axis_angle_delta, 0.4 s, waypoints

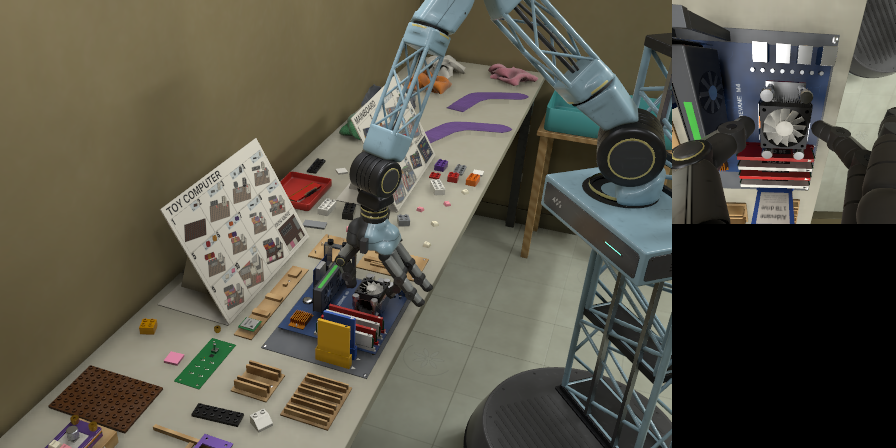R 594 -103 65, -1 0 -100, -76 65 1, 71, tips 0 -49 176, 30 121 161, 0 45 178, -30 120 161. Camera 1098 1171 1015, -27 -82 -50, -95 30 1

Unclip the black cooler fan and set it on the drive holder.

position: 0.0 0.0 0.0; rotation: -0.26 0.83 -0.49 0.1; gripper: 6.1; thumb: 0.0 0.5 0.0; index: 0.0 0.4 -0.4; middle: 0.0 -0.5 0.0; ring: 0.0 0.4 -0.4
